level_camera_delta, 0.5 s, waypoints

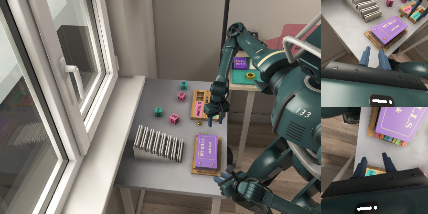R 209 1112 1085, -1 100 0, -94 -1 -35, 44. L 185 1091 755, -43 57 70, 85 0 52, 25. Base. Camera 1161, -3 68 74, 100 5 0

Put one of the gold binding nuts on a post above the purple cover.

R450495508500524499500 L500500500 B500500500
